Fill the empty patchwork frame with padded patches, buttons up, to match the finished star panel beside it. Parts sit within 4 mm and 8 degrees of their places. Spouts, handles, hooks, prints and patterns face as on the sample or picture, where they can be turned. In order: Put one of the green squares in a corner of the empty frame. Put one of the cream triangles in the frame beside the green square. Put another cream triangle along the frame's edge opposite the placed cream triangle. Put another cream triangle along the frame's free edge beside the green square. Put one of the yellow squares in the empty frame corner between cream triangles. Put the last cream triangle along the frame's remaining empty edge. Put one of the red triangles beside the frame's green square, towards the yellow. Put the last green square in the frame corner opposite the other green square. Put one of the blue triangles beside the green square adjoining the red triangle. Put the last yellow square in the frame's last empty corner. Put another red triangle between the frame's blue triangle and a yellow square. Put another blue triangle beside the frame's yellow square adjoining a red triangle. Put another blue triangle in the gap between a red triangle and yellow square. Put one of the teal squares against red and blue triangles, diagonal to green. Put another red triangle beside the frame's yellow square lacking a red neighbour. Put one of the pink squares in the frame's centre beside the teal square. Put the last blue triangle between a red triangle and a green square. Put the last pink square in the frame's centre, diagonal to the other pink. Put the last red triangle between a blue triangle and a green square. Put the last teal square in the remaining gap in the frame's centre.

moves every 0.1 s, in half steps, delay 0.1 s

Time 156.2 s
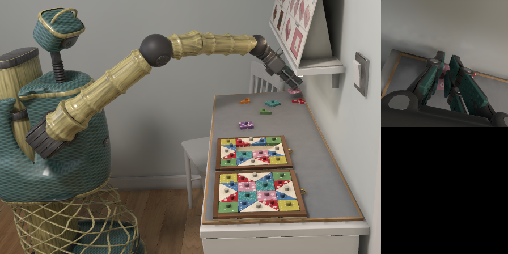C523 R596642696568573494492499400011e460583629

R452490415500506500500e460446429
R450496411500506502500e458450428
R449500408500506502500e454452429
R449500408500506502500e454458431
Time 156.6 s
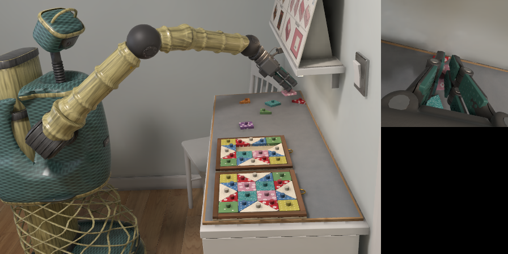C523 R586640678568573491488500401011e451571614

R449500408499506502500e453462433
R449500408499506502500e453466433
R451500407500506500500e451468436
R451500409500506500500e450472438
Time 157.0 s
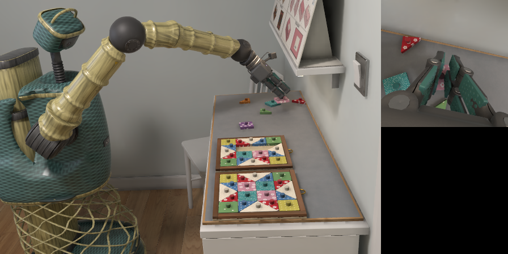C523 R575640657567573488484499401011e441562599

R449500408499506502500e450476438
R449498409500506502500e448478439
R451500409500506502500e448480439
R451500407498506500500e448484439
